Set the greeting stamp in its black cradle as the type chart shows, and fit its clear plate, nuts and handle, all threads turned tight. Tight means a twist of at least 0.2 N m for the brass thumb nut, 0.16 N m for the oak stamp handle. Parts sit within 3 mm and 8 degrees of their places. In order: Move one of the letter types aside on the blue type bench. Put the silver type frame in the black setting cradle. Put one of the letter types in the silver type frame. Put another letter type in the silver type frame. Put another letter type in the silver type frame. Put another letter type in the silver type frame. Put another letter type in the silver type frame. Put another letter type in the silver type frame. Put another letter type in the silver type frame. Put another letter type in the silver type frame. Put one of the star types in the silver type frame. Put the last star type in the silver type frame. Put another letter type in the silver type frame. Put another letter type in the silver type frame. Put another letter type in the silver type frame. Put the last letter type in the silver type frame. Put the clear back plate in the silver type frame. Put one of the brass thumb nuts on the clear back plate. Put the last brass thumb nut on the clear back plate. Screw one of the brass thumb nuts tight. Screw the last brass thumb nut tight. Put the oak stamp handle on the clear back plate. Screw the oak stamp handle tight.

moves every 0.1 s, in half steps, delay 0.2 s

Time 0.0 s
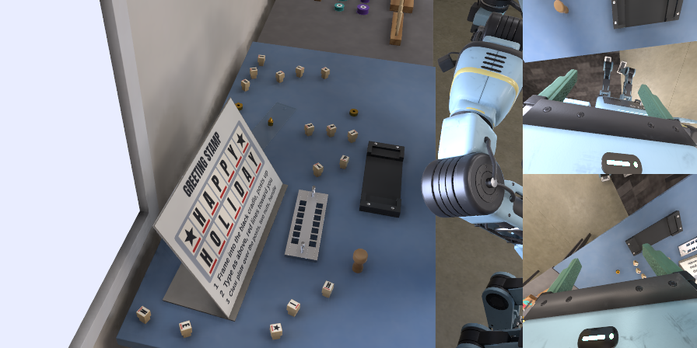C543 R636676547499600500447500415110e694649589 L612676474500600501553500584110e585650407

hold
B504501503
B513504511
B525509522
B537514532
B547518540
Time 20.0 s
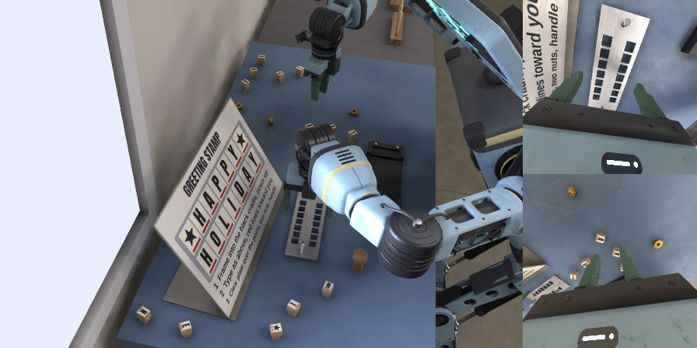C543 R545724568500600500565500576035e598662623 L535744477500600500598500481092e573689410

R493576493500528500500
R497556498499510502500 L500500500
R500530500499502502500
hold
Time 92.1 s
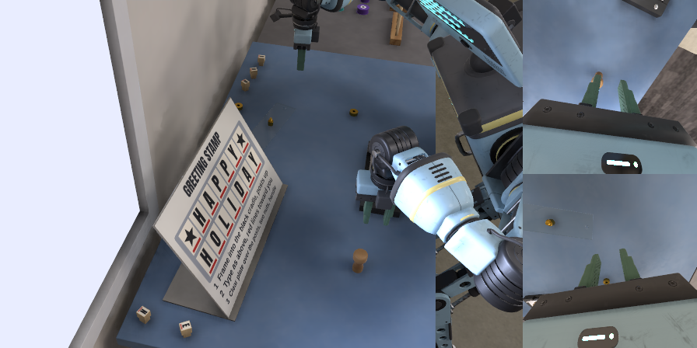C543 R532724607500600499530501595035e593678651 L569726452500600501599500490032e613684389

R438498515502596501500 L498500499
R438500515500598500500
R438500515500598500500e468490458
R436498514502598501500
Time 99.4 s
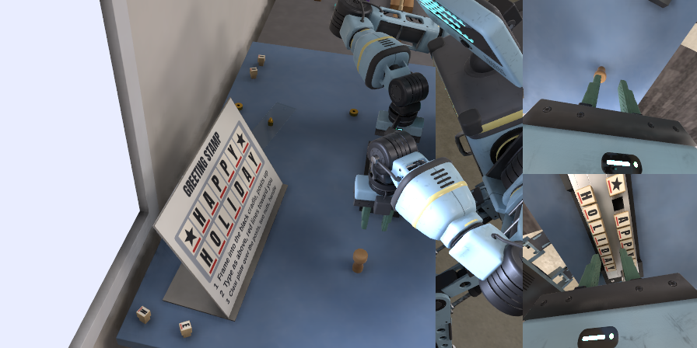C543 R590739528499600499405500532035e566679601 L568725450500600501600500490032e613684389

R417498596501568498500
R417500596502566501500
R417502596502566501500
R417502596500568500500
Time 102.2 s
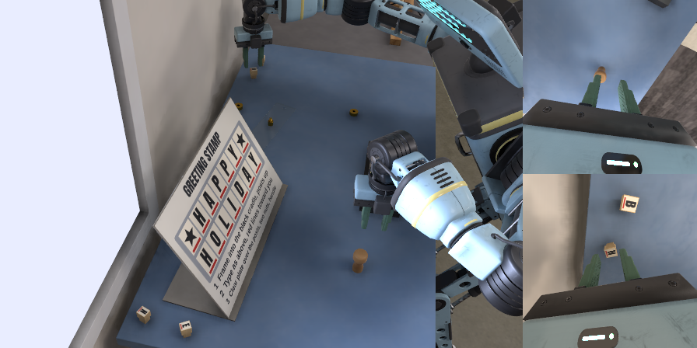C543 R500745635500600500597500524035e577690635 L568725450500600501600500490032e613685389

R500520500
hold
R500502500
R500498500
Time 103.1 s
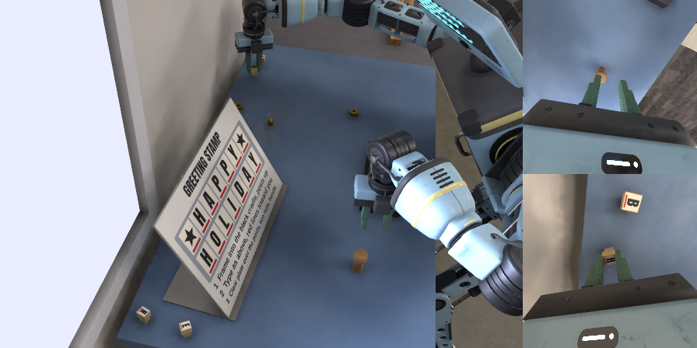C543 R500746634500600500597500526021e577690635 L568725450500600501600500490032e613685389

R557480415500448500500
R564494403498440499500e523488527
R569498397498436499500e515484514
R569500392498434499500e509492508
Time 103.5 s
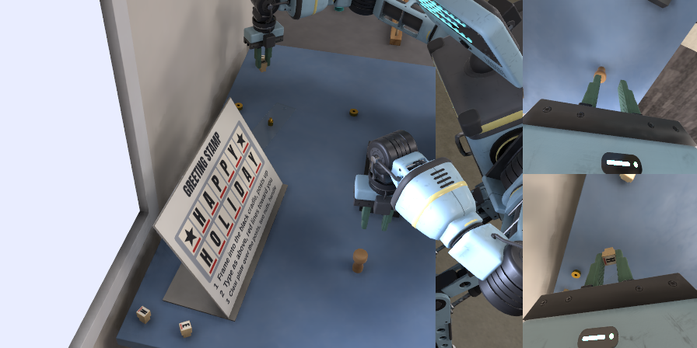C543 R509735621499600501585501552021e583684642 L568725450500600501600500490032e613685389

R574502388499432497500e499496497
R571498389498432499500
R573504390499432497500
R570496391498432499500
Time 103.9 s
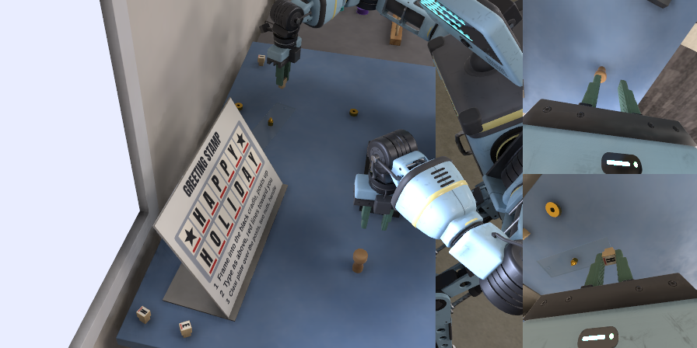C543 R524734597499600500549501587021e585681644 L568725450500600501600500490032e613684389

R573502390498432499500
R573500390498434499500
R571500389498432499500e466488442
R570500391498432499500
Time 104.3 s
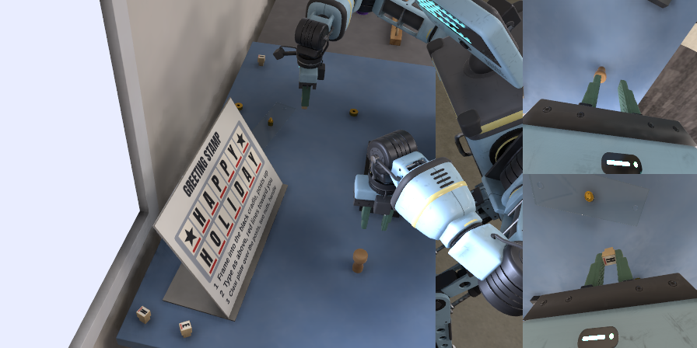C543 R540735573499600500500500600021e580681638 L568725450500600501600500490032e613685389

R571500393500434500500
R572502392500434500500
R570500391498434499500
R573498390498434499500e474494400
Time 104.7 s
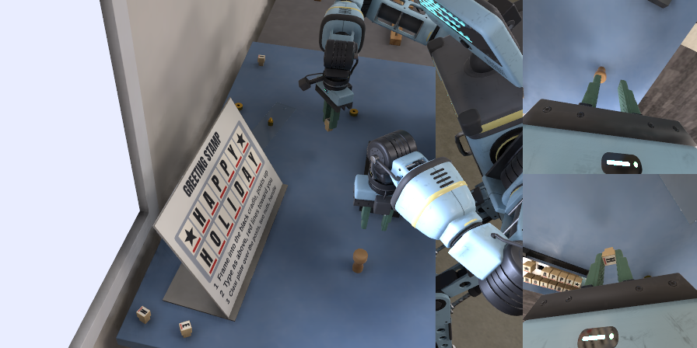C543 R555735548499600500450499586021e572679623 L568725450500600501600500490032e613685389

R572498392498434499500e481494393
R566500400498438499500e488500397
R560502410498444499500e495502404
R541512436499462502500
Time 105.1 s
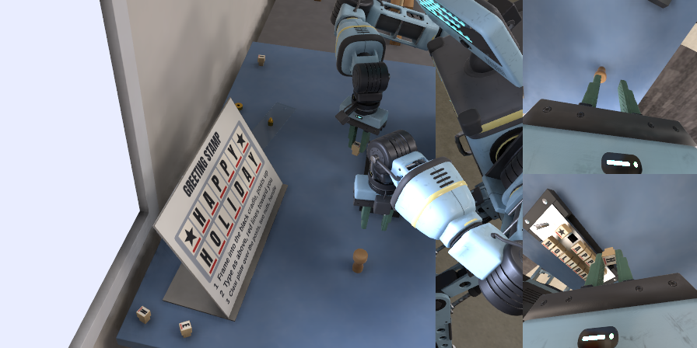C543 R573735521500600500411500545021e565678594 L568726450500600501600500490032e613685389

R521526468499482502500
R506522490498492499500
hold
hold
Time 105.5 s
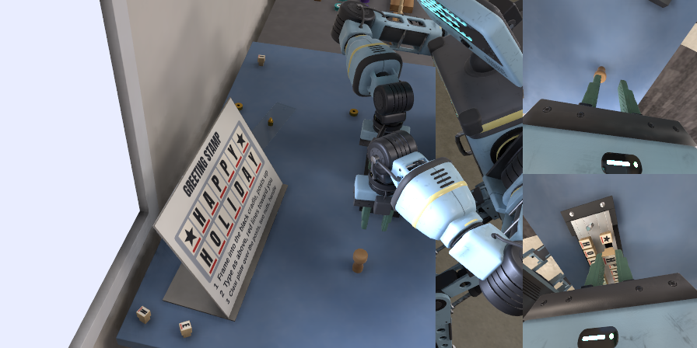C543 R580738509499600500403499523021e565679584 L568725450500600501600500490032e613684389

R500500500
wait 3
R499500502
hold
hold
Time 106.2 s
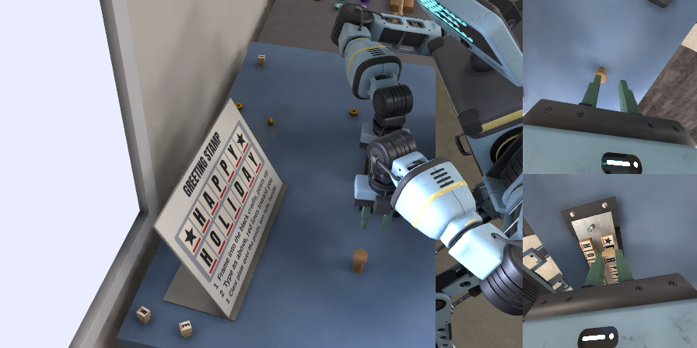C543 R580739509500600500402500521021e565680584 L568725450500600501600500490032e613684389

R502514501500502500500
R503526502
R502530501
R499530502
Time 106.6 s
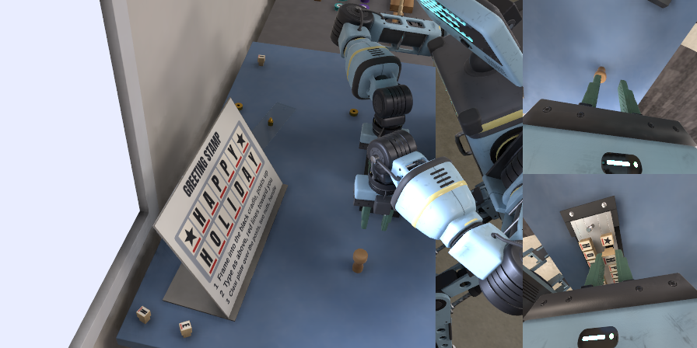C543 R580740509500600500402500522021e565681585 L568725450500600501600500490032e613684389

R499526502
R500520500
R500514500
R500508500500500500511
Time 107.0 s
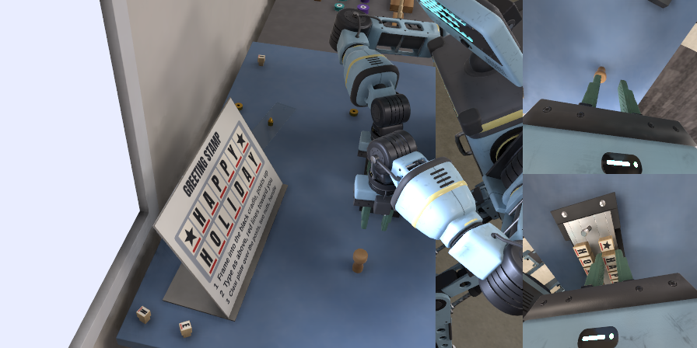C543 R580747510500600499402500522021e564685584 L568725450500600501600500490032e613684389

hold
hold
hold
R500496500
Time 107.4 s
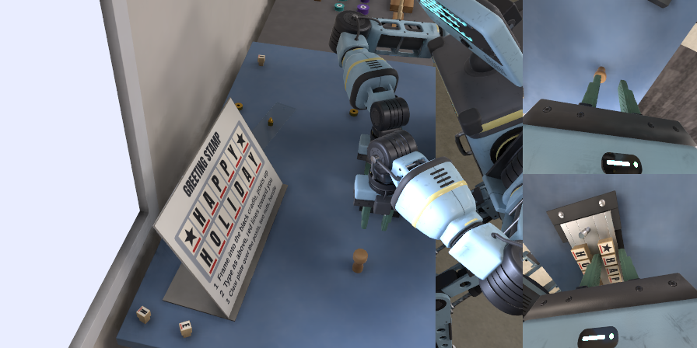C543 R580749510500600500402500522032e564685584 L568725450500600501600500490032e613684389

R500486500
R500470500
R500450500
R500434500
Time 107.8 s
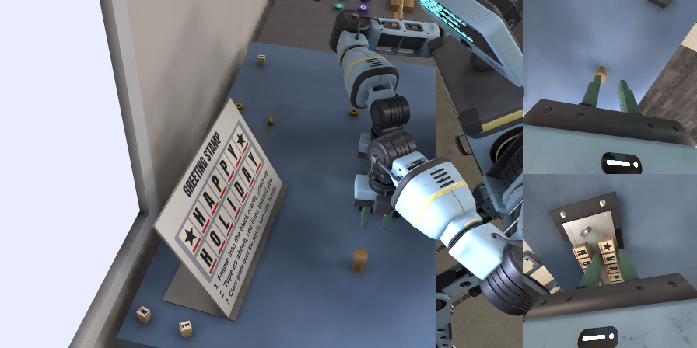C543 R580746510500600500402500522032e564685584 L568725450500600501600500490032e613684389

R500428500
R500432500
R500454500
R500480500
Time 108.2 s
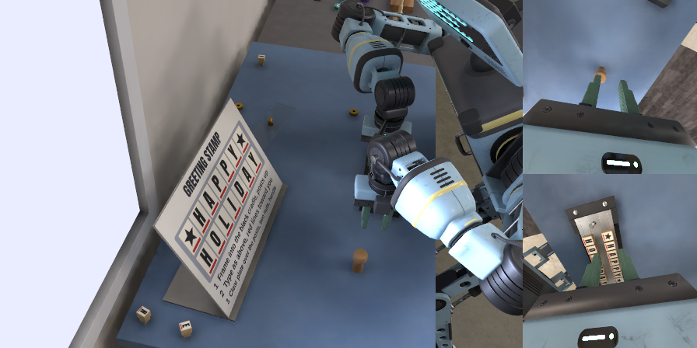C543 R580730510500600499403500522032e566676585 L568725450500600501600500490032e613684389

hold
hold
hold
R484500514500502500540
R467500529500504500540
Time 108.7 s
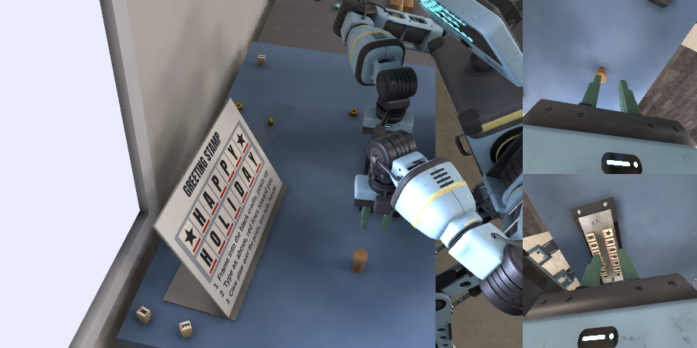C543 R580727510500600499402500522032e566675585 L568725450500600501600500490032e613684389

R446500551500506500540
R428498568502508501528e502502570
R414498578500510500500e508500581
R407496585500510500500e510506580
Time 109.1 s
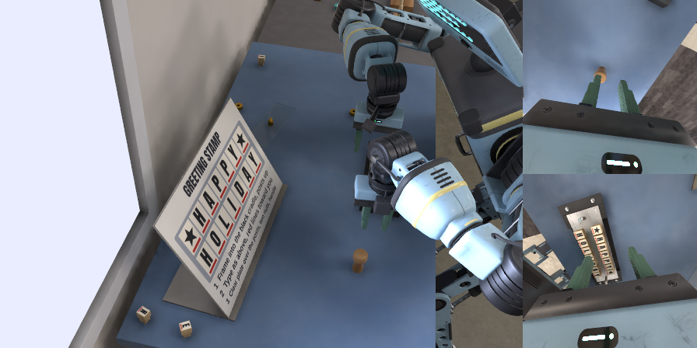C543 R571727518500600500403500526078e566676597 L568725450500600501600500490032e613684389

R405496589500512500500
R405498589502512501500
R405500589502510501500
R403498588500510500500
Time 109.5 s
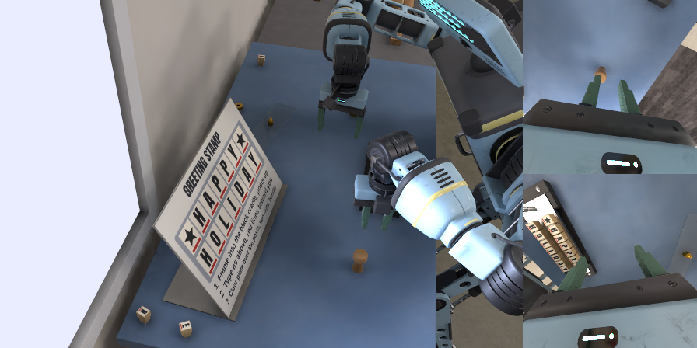C543 R551726537500600499406500534084e569678614 L568725450500600501600500490032e613685389

R404498586500510500500
R406500587502510501500
R411514583502510501500
R419534574501510503500
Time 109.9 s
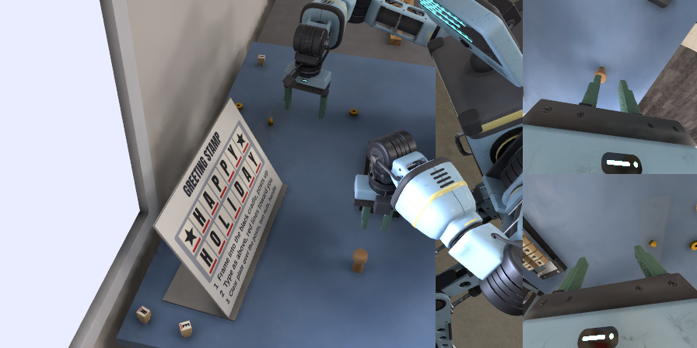C543 R533726555500600499408501540084e571680621 L568725450500600501600500490032e613685389

R438560555501508503500
R463576531
R482570513500502500500e497526501
R496548502
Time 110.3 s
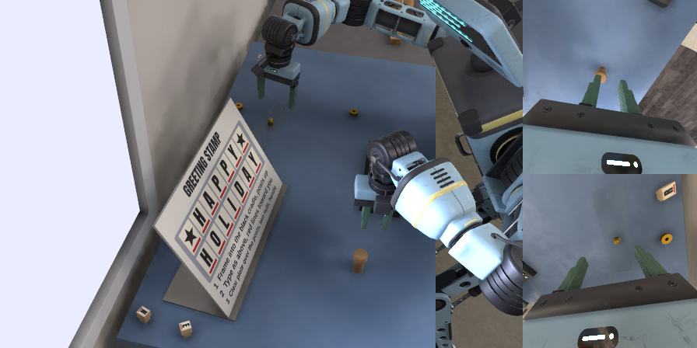C543 R515736572500600500412500547084e571688624 L568725450500600501600500490032e613685389

R499522497
R500508500
R500500500
hold
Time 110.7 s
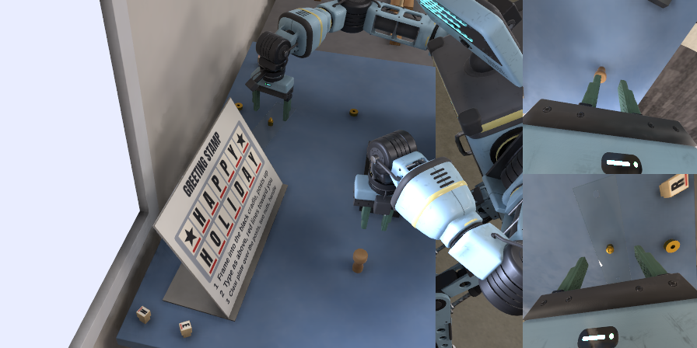C543 R513744573500600500412500547084e571690624 L568725450500600501600500490032e613684389

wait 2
R500512500
R500526500500498500500
R500536500
R500536500
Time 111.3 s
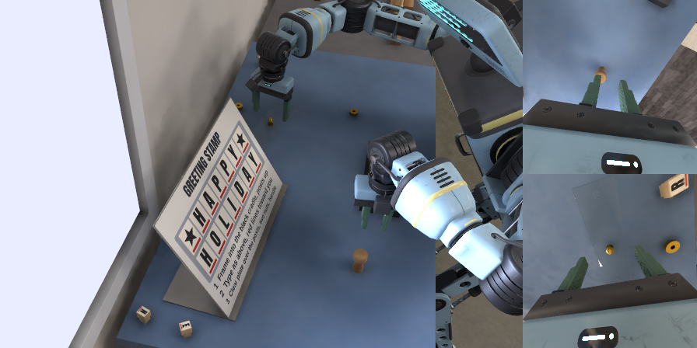C543 R514746573500600500412500547084e571691624 L568725450500600501600500490032e613684389

R500534500
R500526500499500502470
R500514500
hold
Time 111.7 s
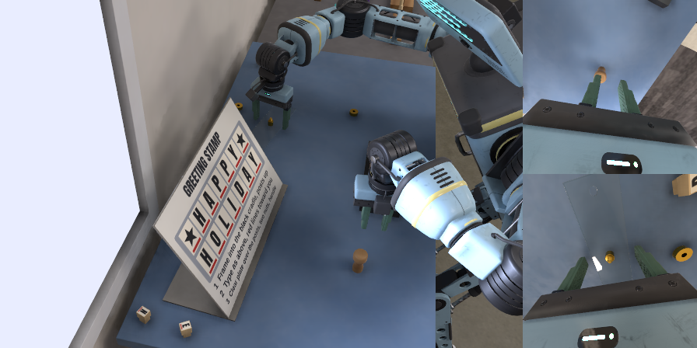C543 R513754573500600500411500546084e571695624 L568725450500600501600500490032e613684389

R500502500
R500498500
R500484500
R501464498
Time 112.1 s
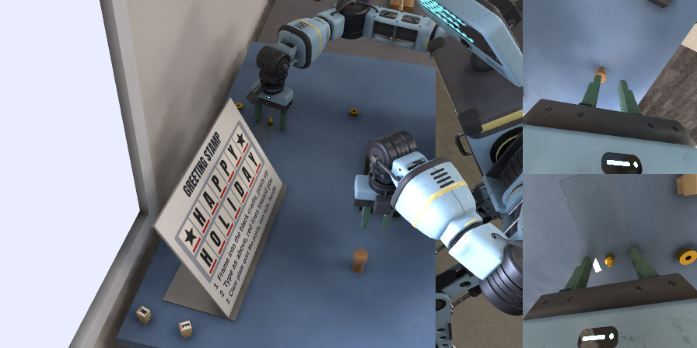C543 R514755573499600499411500546067e571695625 L568725450500600501600500490032e613684389

R510440492
R522422484500498500500
R549424465501494498500
R574442448501492498500
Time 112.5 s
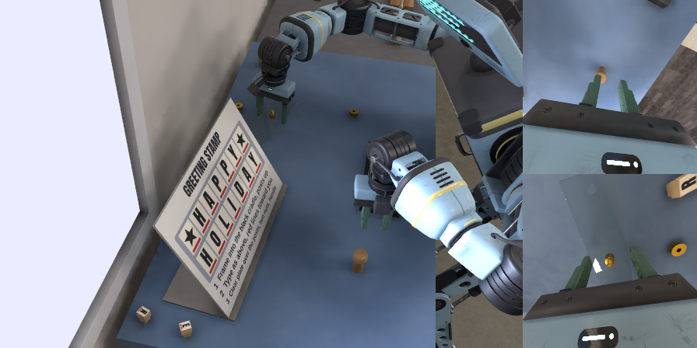C543 R515745572499600499411500546067e571692625 L568725450500600501600500490032e613684389

R590466437500492500500
R595488433500490500500e499484494
R596498431501490498500e496484483
R599500428499490497500
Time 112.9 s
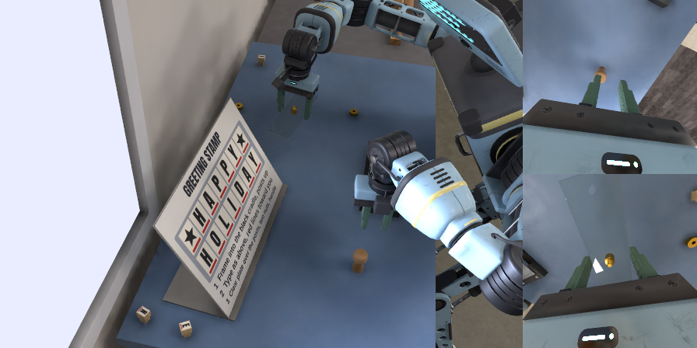C543 R532735560499600500409499541067e572685626 L568725450500600501600500490032e613684389

R599500428498490499500
R598498430500490500500
R598498430500490500500
R596500431498490499500
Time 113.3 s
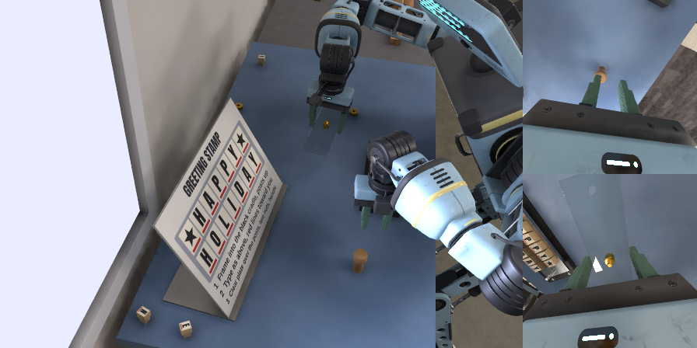C543 R556735542499600500405499533067e569682618 L568725450500600501600500490032e613685389

R598500430499490497500e485488431
R594500432499490497500e489482421
R585502438500490500500
R571504448500492500500
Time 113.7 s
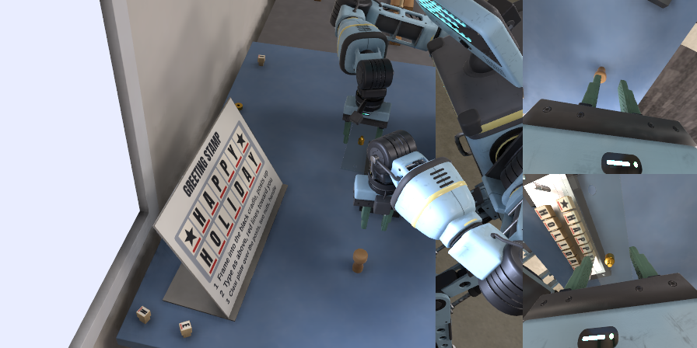C543 R577735526500600500403500525067e566680602 L568726450500600501600500490032e613685389

R546516470
R520524487498498499500
R505516496
hold
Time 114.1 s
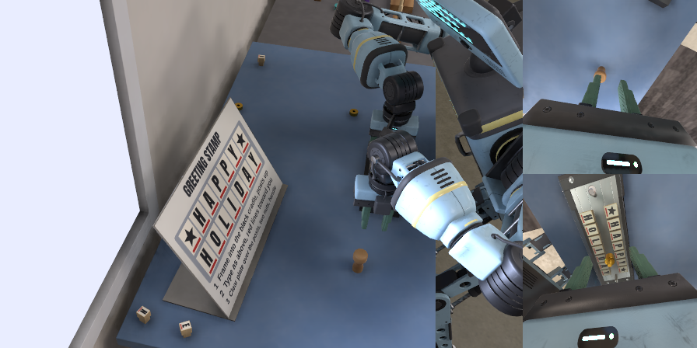C543 R587737519499600500402499522067e565679592 L568725450500600501600500490032e613685389

hold
R500502500
R499504502
R499506502
R500506500
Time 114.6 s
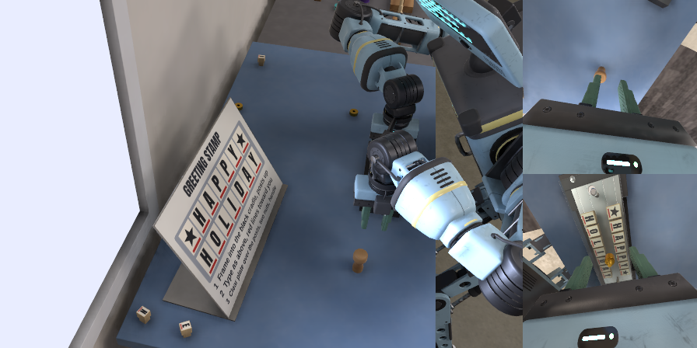C543 R588739519500600500402500521067e565680592 L568725450500600501600500490032e613685389

R500506500
R500508500
R500510500
R500512500
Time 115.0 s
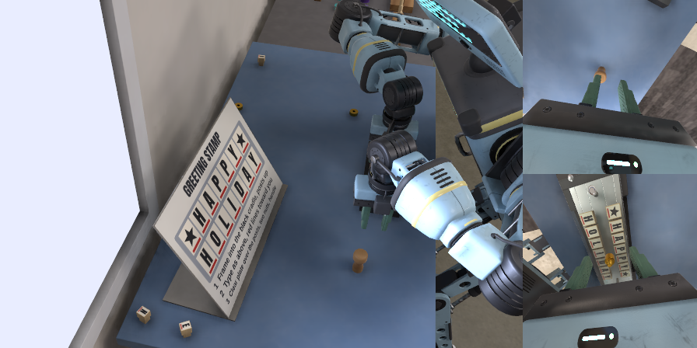C543 R587740519500600500402500521067e565682592 L568725450500600501600500490032e613685389

hold
R500502500
hold
hold
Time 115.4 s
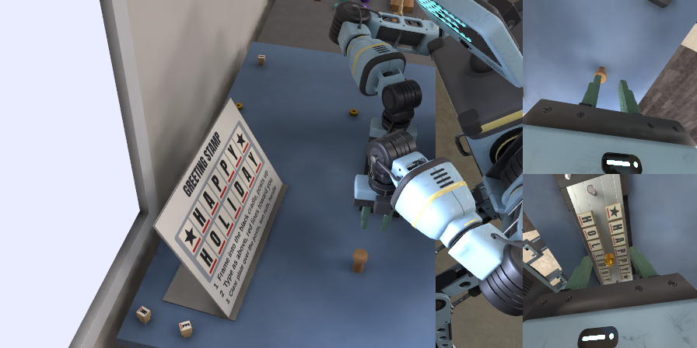C543 R587743519500600500402500521067e564683592 L568725450500600501600500490032e613685389

R500504500
R500508500
R500508500
R500508500
R500506500
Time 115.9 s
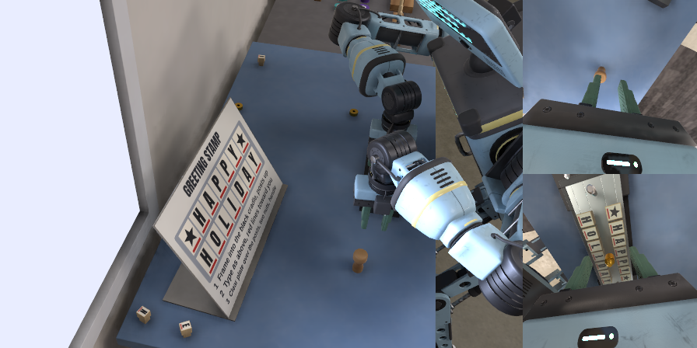C543 R587744519500600500402500521067e564683592 L568725450500600501600500490032e613685389

R500506500500500500511
hold
hold
hold
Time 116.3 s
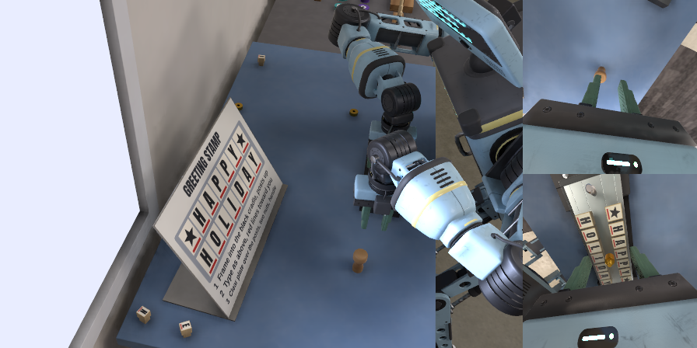C543 R587745519500600500402500521077e564684592 L568725450500600501600500490032e613685389

R500496500
R500482500
R500468504500498500462
R495462530500486500500
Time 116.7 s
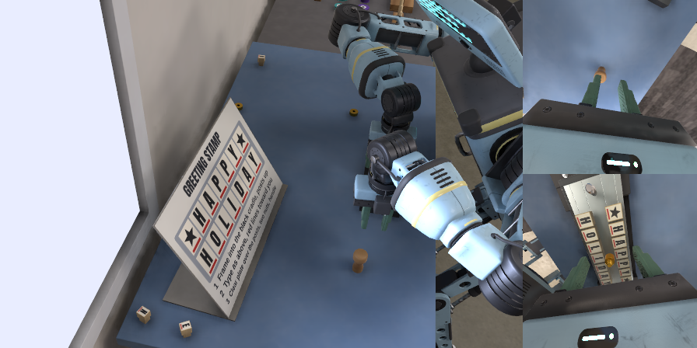C543 R587744519500600500402500521078e564684592 L568725450500600501600500490032e613685389

R489464562500470500500
R484480592500454500500e514498597
R480494613500442500500e524508625
R478500619500440500500
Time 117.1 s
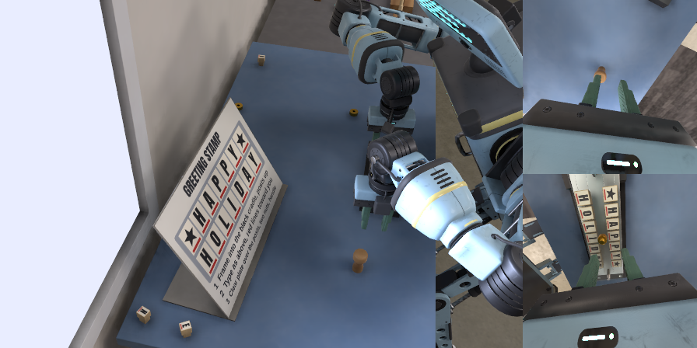C543 R586737528499600499400499505040e565681599 L568725450500600501600500490032e613685389

R480502620502440501500
R481502619502440501500
R480502620503438499500e575518620
R477500621503438499500
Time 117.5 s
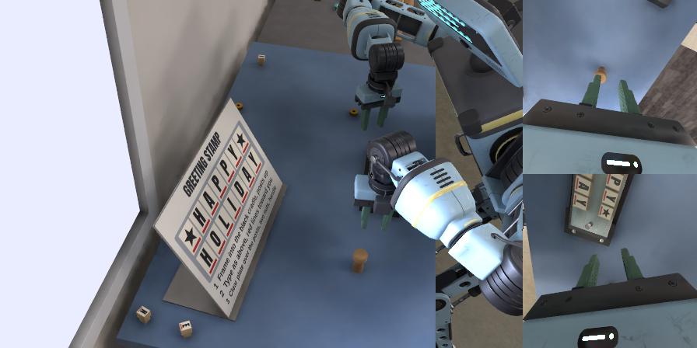C543 R582737555499600499408499460040e573685628 L568725450500600501600500490032e613685389

R479502615500440500500
R482516598500450500500
R486530577502462501500
R492536542502478501500
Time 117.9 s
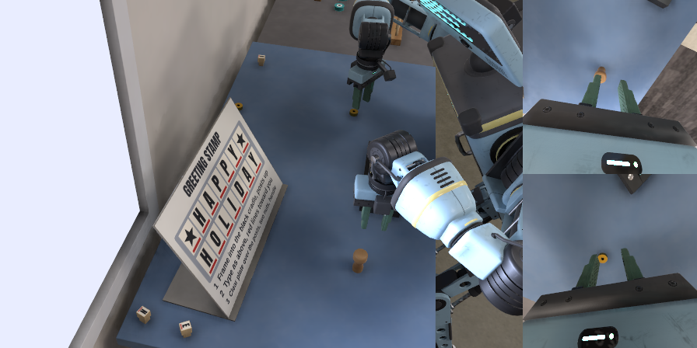C543 R578738583500600499438499421040e598691657 L568725450500600501600500490032e613684389

R496532514502492501500
R498520503
R500506500
R500500500500500500500
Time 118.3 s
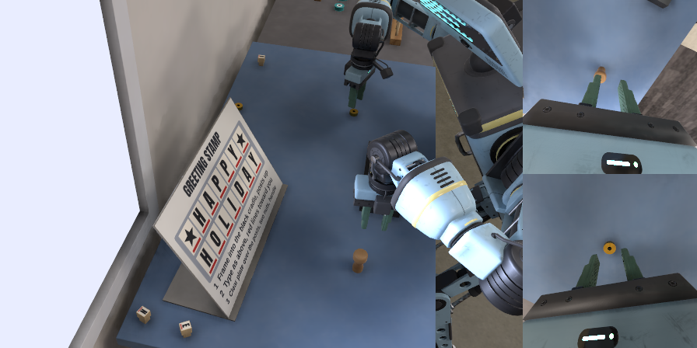C543 R576745588499600500447499415040e603695661 L568725450500600501600500490032e613684389

hold
B500500499
B501497492
B504490478
B507483463
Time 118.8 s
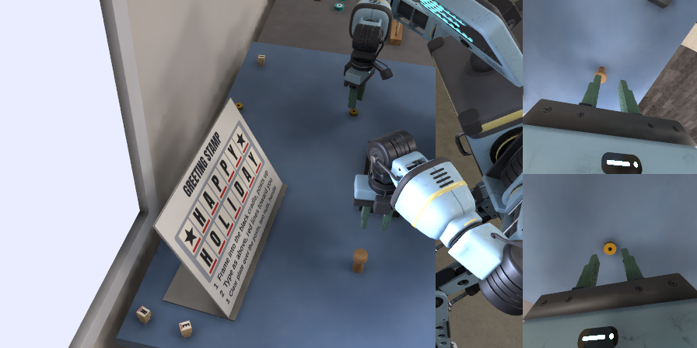C543 R577745589499600500446499416040e603695661 L568725451500600501599500490032e613684389

B509477450
B510473440
B511470434
B511468431
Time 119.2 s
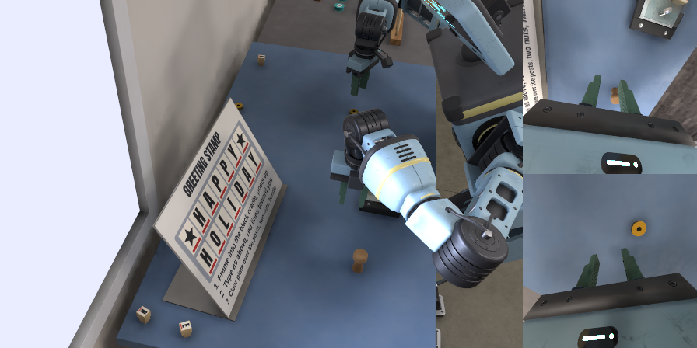C543 R583745612499600500434499425040e621695679 L553726476500600501597500475032e589684409

B511469432
B510471436
B509474443
B507479454
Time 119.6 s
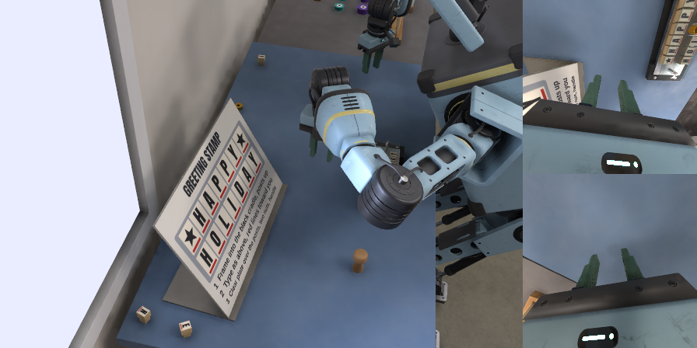C543 R596745638499600500421499438040e642695695 L542725511500600501590500457032e567684433

B505486468
B503493483
hold
hold
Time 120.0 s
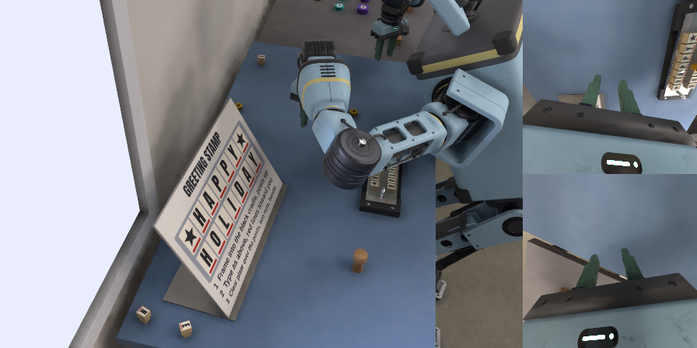C543 R608745654499600500414499449040e664695706 L538725535500600500584500446032e551684458

hold
hold
hold
R500482500 L490500512500486500508
